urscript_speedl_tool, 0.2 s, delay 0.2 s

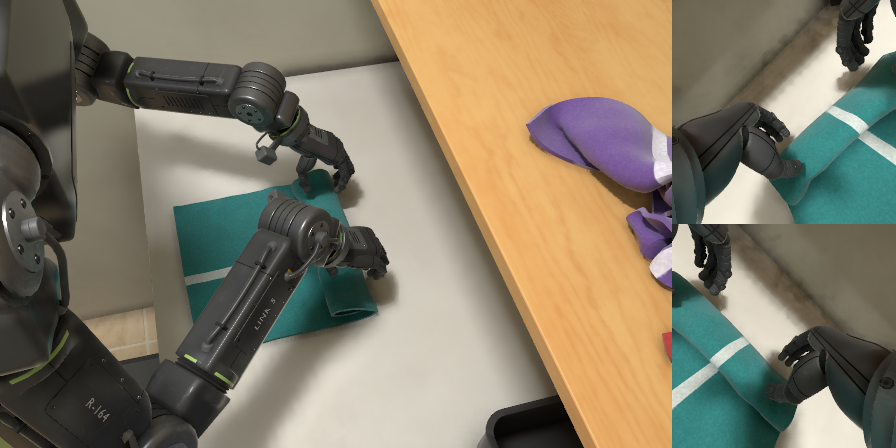R 48 790 505, -5 100 7, 91 2 41, 35, tips 13 15 104, 18 63 105, 3 63 105, -11 64 102, -24 65 91. L 8 790 655, -1 100 -9, -99 -2 -11, 36, tips 13 -15 104, 17 -63 106, 3 -64 105, -10 -64 102, -24 -65 92. Base. Camera 851, 3 81 59, 100 -4 0

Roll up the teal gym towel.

speedl(in_tool([-0.008, 0.037, -0.002, 0.00, 0.00, 0.00]), a=5) # right
rq_move(144) # right
set_thumb([0.000, 0.000, 0.000]) # right
set_index([0.000, 0.000, 0.000]) # right
set_middle([0.000, 0.000, 0.000]) # right
set_ring([0.000, 0.000, 0.000]) # right
set_little([0.000, 0.000, 0.000]) # right
speedl(in_tool([-0.006, -0.032, -0.003, 0.00, 0.00, 0.00]), a=5) # left
rq_move(140) # left
set_thumb([0.000, 0.000, 0.000]) # left
set_index([0.000, 0.000, 0.000]) # left
set_middle([0.000, 0.000, 0.000]) # left
set_ring([0.000, 0.000, 0.000]) # left
set_little([0.000, 0.000, 0.000]) # left
set_base([-0.035, 0.000, 0.00])
